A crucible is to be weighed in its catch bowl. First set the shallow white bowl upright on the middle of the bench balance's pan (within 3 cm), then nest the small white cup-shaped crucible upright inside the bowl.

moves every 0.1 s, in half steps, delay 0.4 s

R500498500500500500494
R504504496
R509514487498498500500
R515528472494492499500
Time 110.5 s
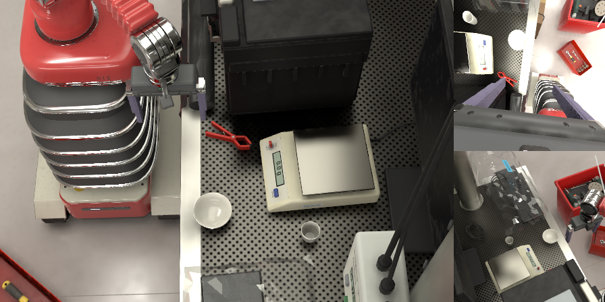C564 R460869452500600500400500498128

R521542457487482495500
R527552449483474494500
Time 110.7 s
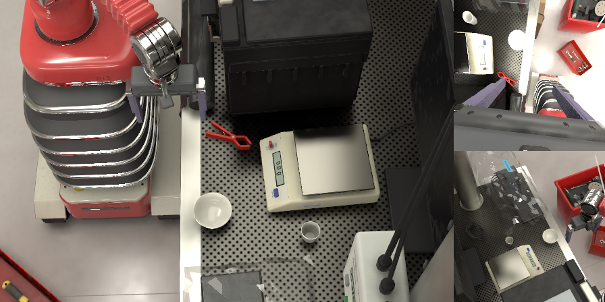C564 R460869452500600500400500498128

R528552447479470492500
R530552446477470492500
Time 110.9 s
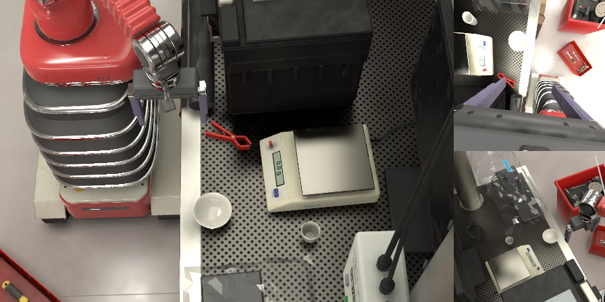C564 R461871450500600499400500497122

R530552446477470492500
R530554446477470492500
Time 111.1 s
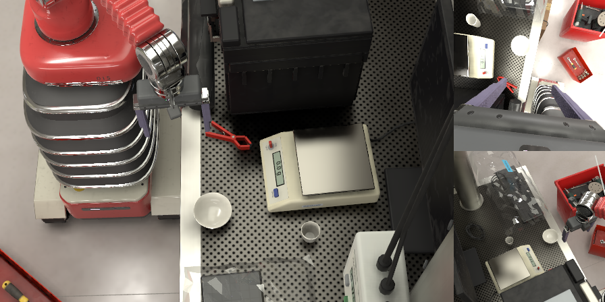C564 R464876445502600495401501490122

R530552446477470490500
R530552446477470490500
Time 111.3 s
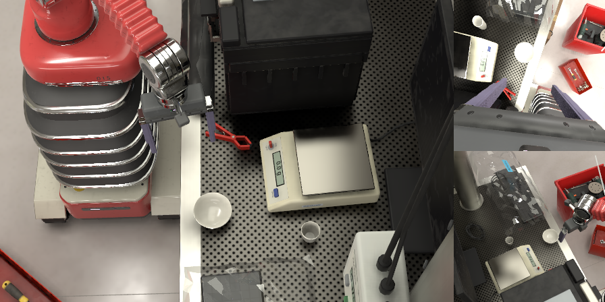C564 R467881440505599488402502479122

R531554448477470492500
R529556451481472494500
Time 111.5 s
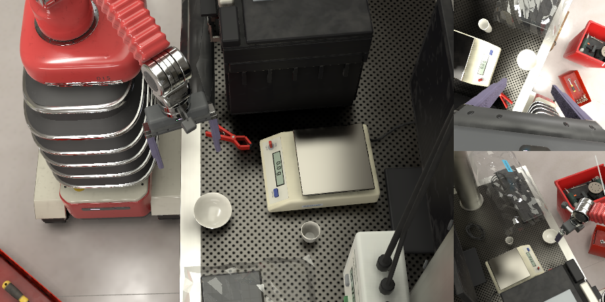C564 R470887434509598482405502469122

R527558451485478494500
R522552459489488495500
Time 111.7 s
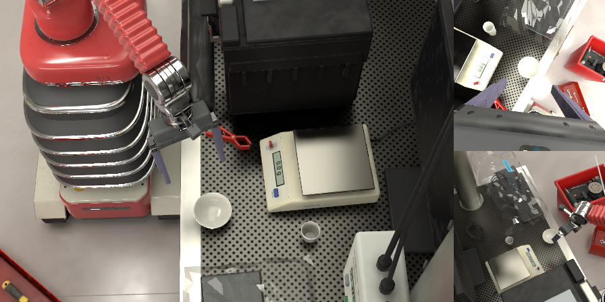C564 R473893429514596475409503459122

R514538476
R507522491
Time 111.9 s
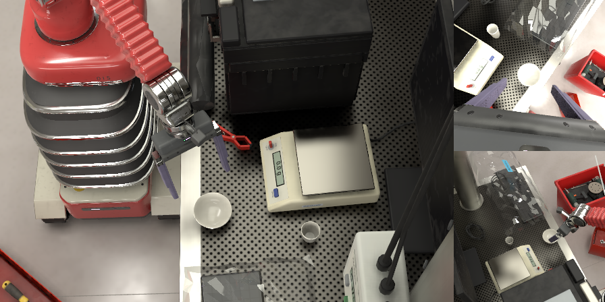C564 R476899424519594470414501449122

R502510498
R500504500
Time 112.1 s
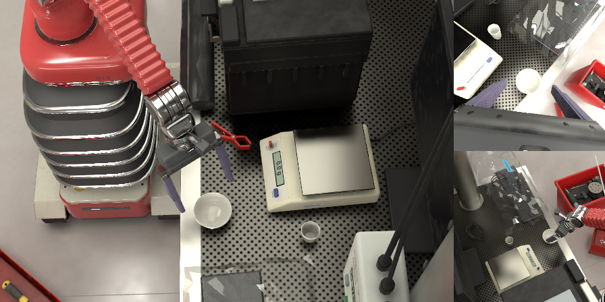C564 R478905419523592468418500443122

R500500500
hold
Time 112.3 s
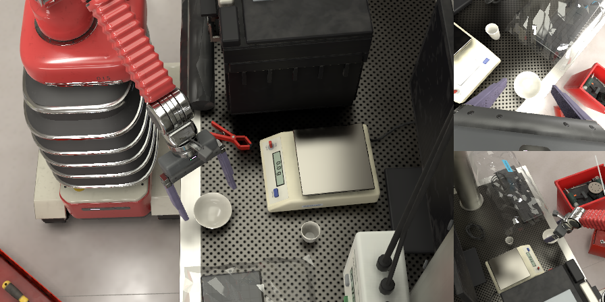C564 R479908417523591467418500443122

hold
hold
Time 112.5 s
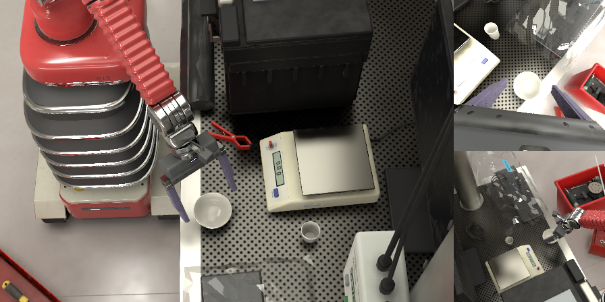C564 R479909417523591466418500443122

hold
hold
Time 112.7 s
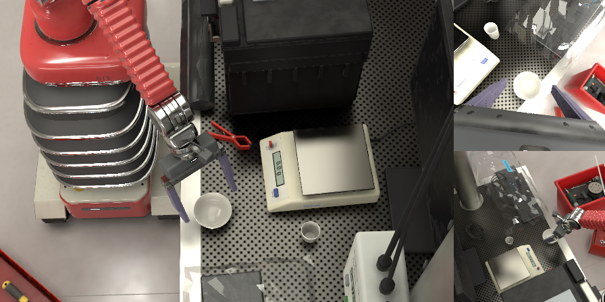C564 R479910417523591466418500443122

R500494502
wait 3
R502508500
R504518498
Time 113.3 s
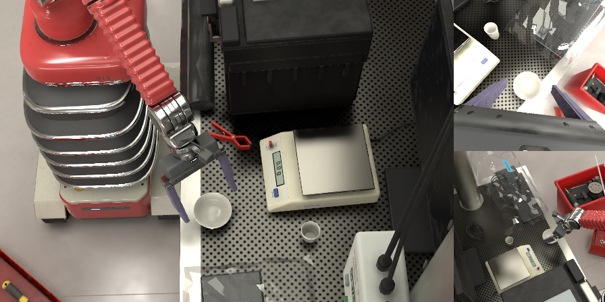C564 R479910417523591466418500443122

R508534495
R509540493500498500500
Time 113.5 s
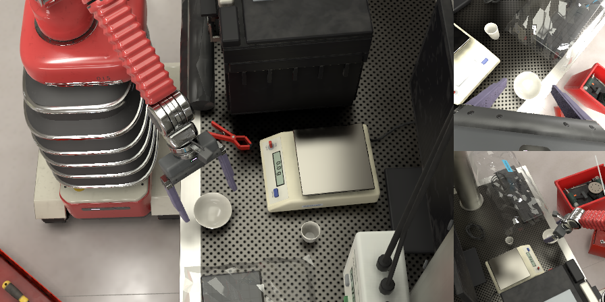C564 R480909417523591466418500443122

R507542493
R506534495
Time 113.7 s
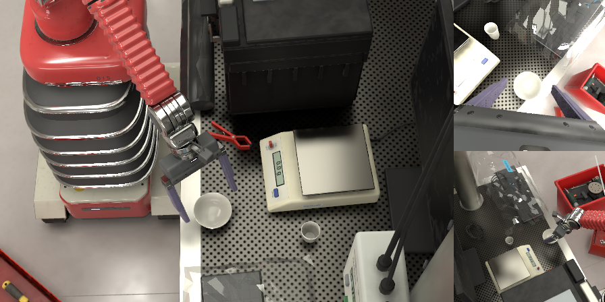C564 R480910417523591466418500443122

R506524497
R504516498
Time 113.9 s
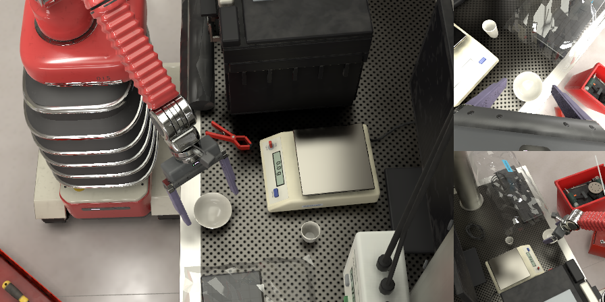C564 R481914416523591467418500443122

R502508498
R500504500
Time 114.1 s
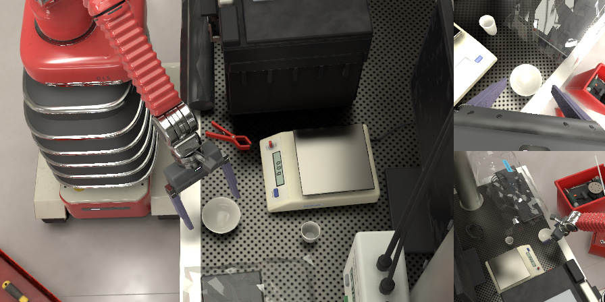C564 R481919415523591467419500442122

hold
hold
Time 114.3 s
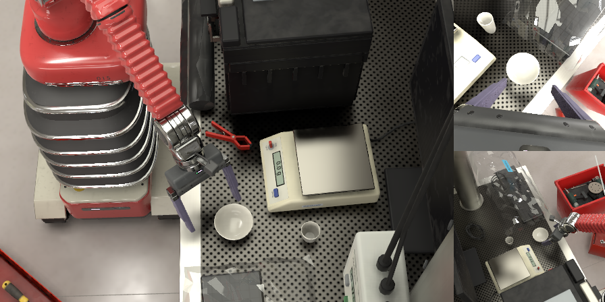C564 R482921415523591467419500442122

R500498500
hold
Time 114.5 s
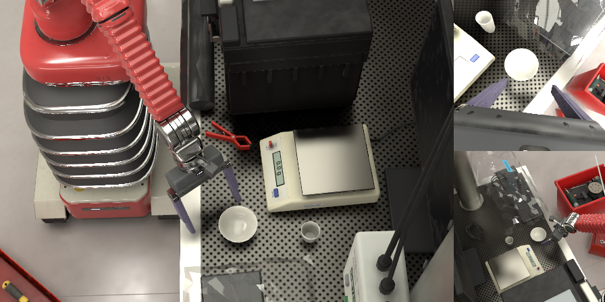C564 R482922415524591467419500442122

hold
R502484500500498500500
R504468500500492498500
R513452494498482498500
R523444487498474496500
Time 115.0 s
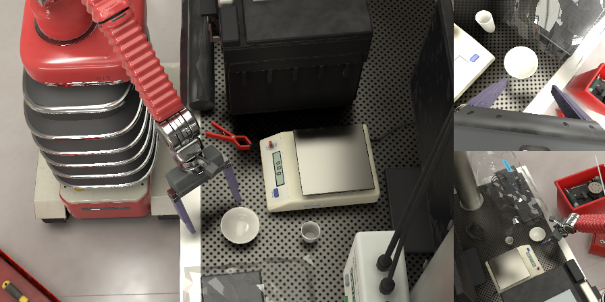C564 R482922415524591467419500442122

R538444482498468496500
R546448477496464496500
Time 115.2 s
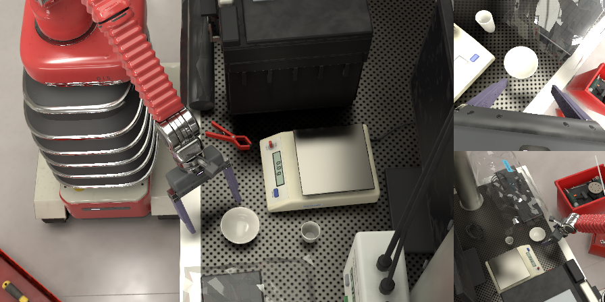C564 R482922415524591467419500442122

R550460474496468496500
R544470475498474496500
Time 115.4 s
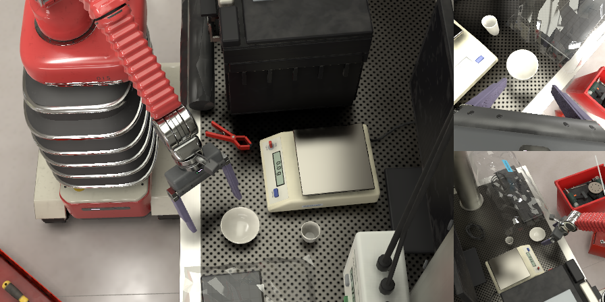C564 R483917414526591468422500437122

R530492483
R517508492500494498500
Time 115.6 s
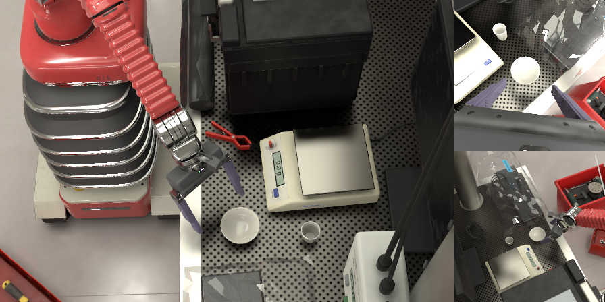C564 R486912413531590470429501429122

R508510497
R502506498
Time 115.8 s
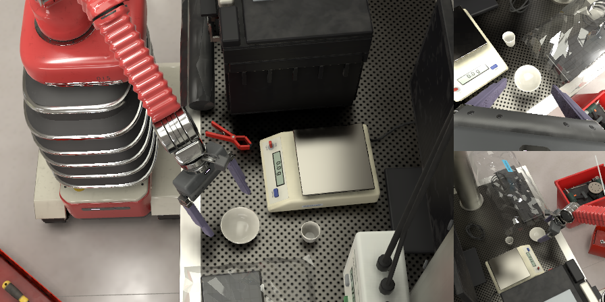C564 R491908410535590472438500421122

R500500500
hold
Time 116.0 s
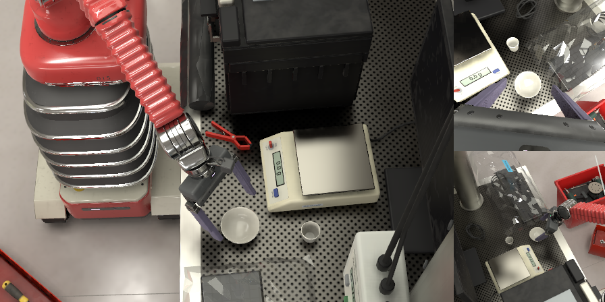C564 R495906408537589475443500418122

hold
hold
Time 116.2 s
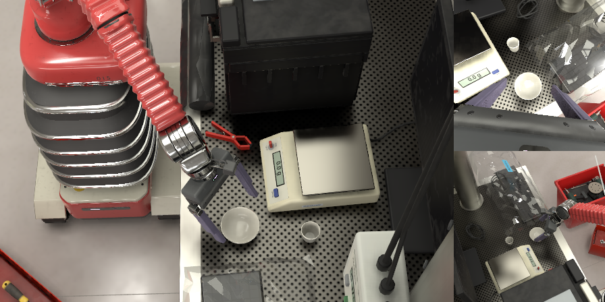C564 R496908407538589475444501417122

R502508500
R506520497
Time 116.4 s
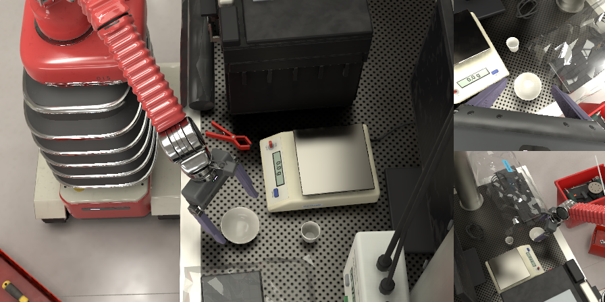C564 R496908407538589475444501417122

R510536495
R511544495
R510546495498500502500
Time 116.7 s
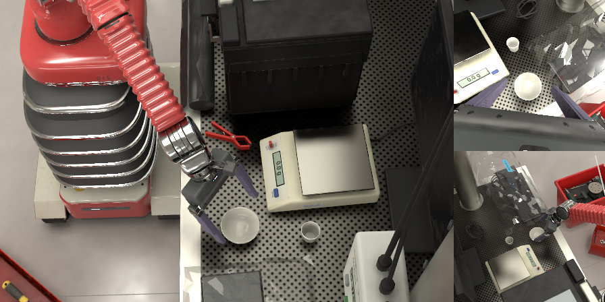C564 R496908407538589475444501417122

R508538497
R506528497
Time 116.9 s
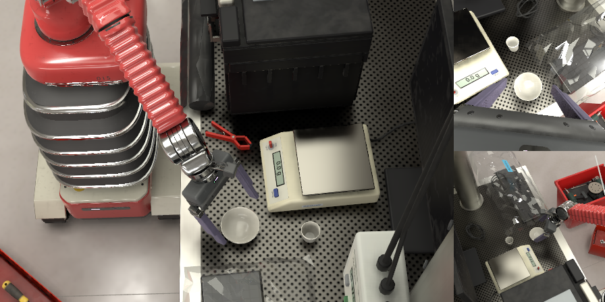C564 R496910407538589475444501417122

R504518498
R504510500
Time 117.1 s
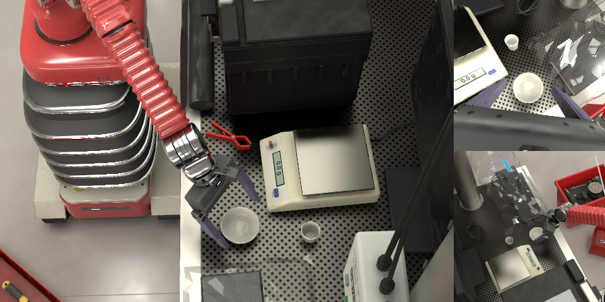C564 R497915406538589475444501417122

R502504500
hold
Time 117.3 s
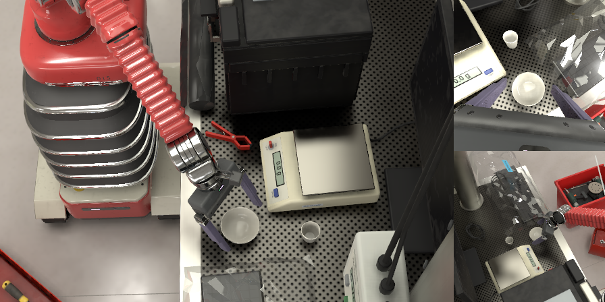C564 R498919406537589474444499417122

hold
hold
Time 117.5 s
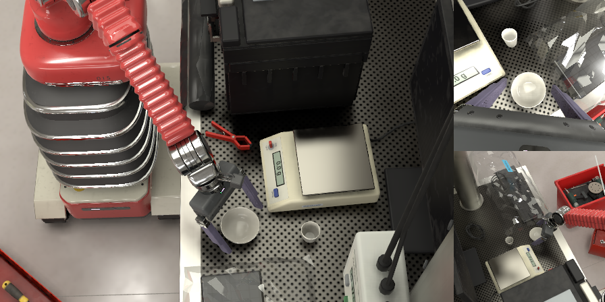C564 R499922406537589474444500417122

R500498500500500500460
R500498500500500500460
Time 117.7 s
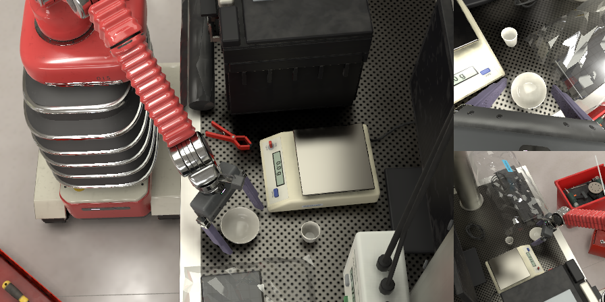C564 R499923406537589474444500417122

R500498502500500500460
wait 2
R500496500500500500460
hold
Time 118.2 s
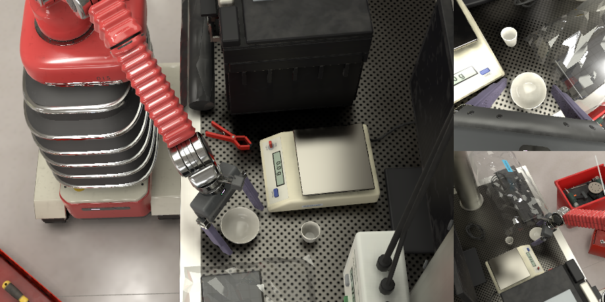C564 R499923405537589474444500417122

hold
hold
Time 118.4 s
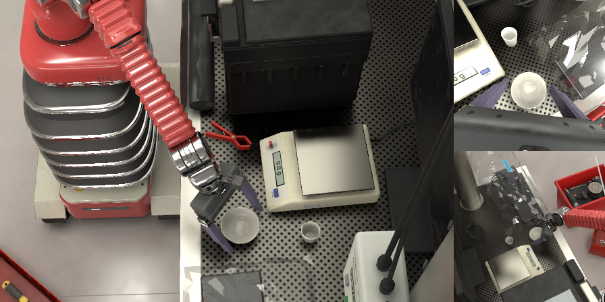C564 R499923406537589474444500417109

hold
R500490500
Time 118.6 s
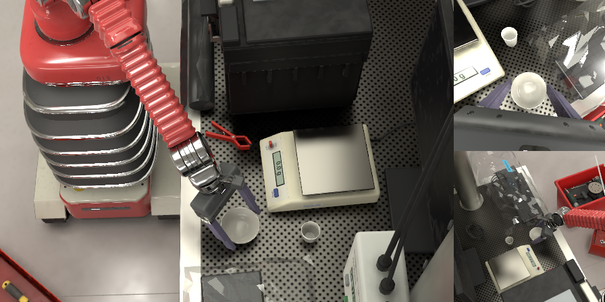C564 R499923406537589474444500417091

R500478500
R500456500
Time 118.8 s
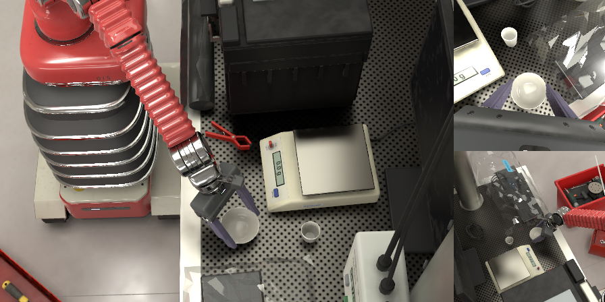C564 R499922406537589474444500417085

R498436502
R500432502
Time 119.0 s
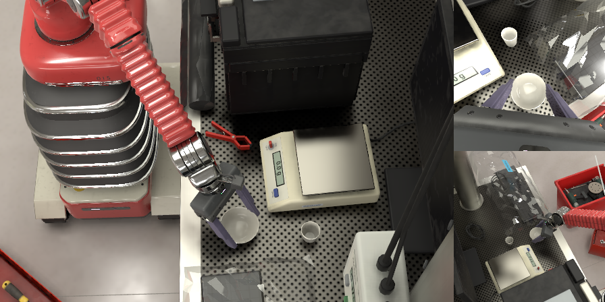C564 R499922406537589474444500417085

R500444502
R500466500
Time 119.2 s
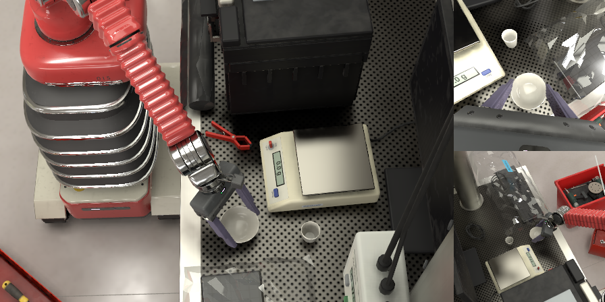C564 R499920405537589474444500417085

R500482500
hold
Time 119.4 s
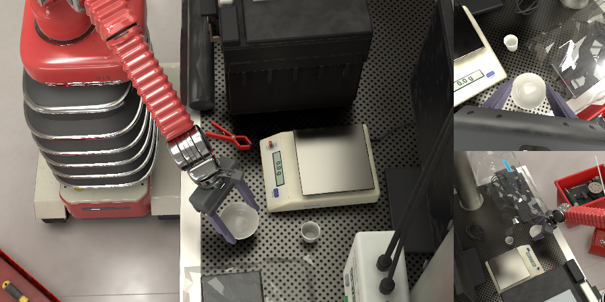C564 R499913406537589474444500417085

hold
R502482502
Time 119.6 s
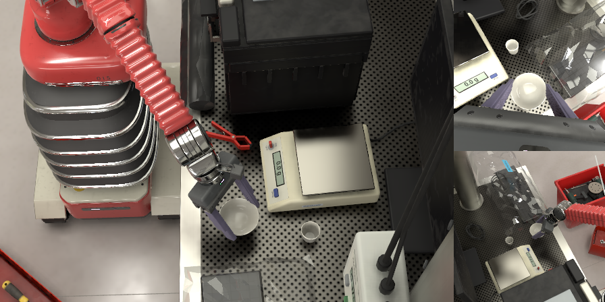C564 R499909406537589474444500417085

R507468507500498500500
R524454519500494500500
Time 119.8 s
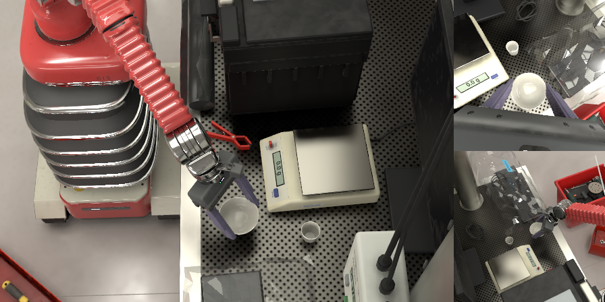C564 R499908406537589474444500417085

R548456535500488500500
R572458552500482500500
R587466563500478500500
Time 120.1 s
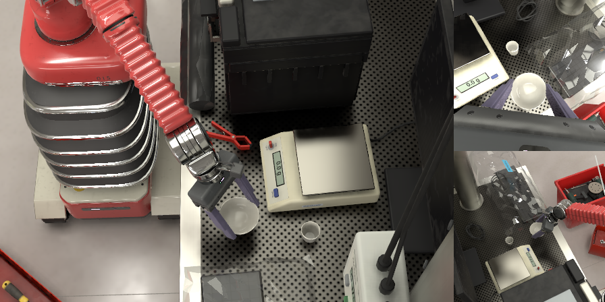C564 R499907406537589474444500417085

R596472568500476498500
R596480570500476498500
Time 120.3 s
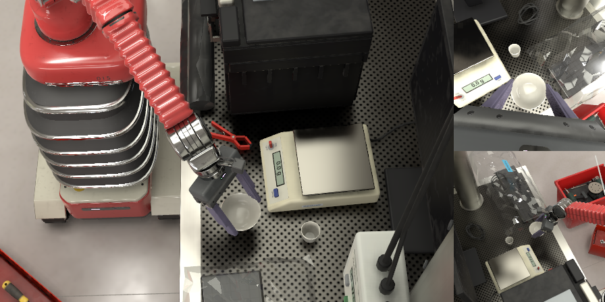C564 R501903407538589475445500416085

R596484570500476498500
R598488572502474500500
